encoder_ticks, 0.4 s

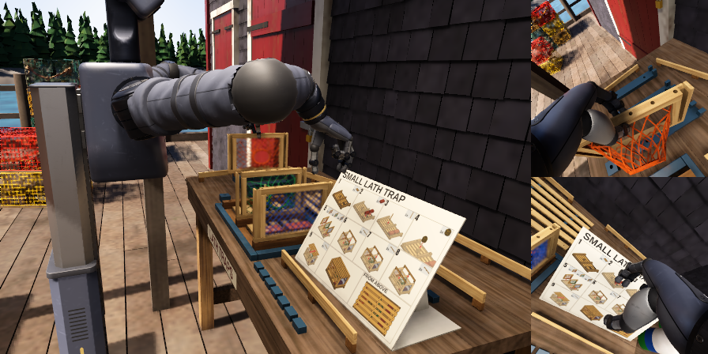R joints 113 67 -106 126 68 -71 64, 491 -250 311, -2 0 -100, 100 1 -2, 59, tips 15 10 124, 24 84 125, 6 84 125, -10 40 66, -22 39 59. L joints 113 63 -121 98 60 -84 123, 577 463 271, 23 -4 -97, -16 -99 0, 13, tips 15 -34 124, 24 -62 125, 7 -61 125, -10 -42 56, -22 -42 51. Torso joints 819. Base. Camera -2 -1052 545, 36 89 -27, 93 -37 2
3330,2806,843,3486,2824,1242,2776,59,15,10,124,24,84,125,6,84,125,-10,40,66,-22,39,59,3338,2759,669,3158,2730,1092,3443,13,15,-34,124,24,-62,125,7,-61,125,-10,-42,56,-22,-42,51,819,0,0,2048

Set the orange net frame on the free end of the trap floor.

3329,2806,843,3484,2824,1243,2775,60,15,10,124,24,84,125,6,84,125,-10,41,66,-21,39,60,3311,2728,687,3251,2732,1012,3578,0,17,-55,117,23,-53,122,6,-51,120,-10,-42,57,-21,-42,51,819,0,0,2048
